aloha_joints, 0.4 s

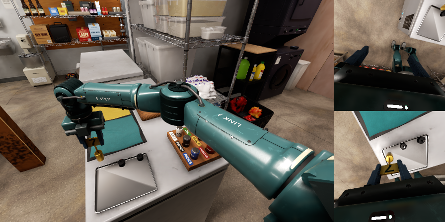R joints 88 -6 -91 50 -91 89 -116, 541 62 1011, 0 0 -100, -13 -99 0, 44. L joints 131 73 -104 122 -66 105 -129, 333 311 1184, 0 -1 -100, 1 -100 1, 110. Torso joints 463. Base. Head -24 36. Camera 110 -35 1407, 74 -33 -58, -41 -91 0
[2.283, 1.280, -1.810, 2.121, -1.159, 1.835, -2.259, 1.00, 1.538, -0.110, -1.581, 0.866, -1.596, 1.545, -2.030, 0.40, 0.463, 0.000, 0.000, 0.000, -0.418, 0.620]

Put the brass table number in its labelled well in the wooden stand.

[2.283, 1.281, -1.810, 2.122, -1.159, 1.835, -2.259, 1.00, 1.592, 0.081, -1.552, 1.096, -1.567, 1.598, -1.976, 0.34, 0.463, 0.000, 0.000, 0.000, -0.418, 0.620]
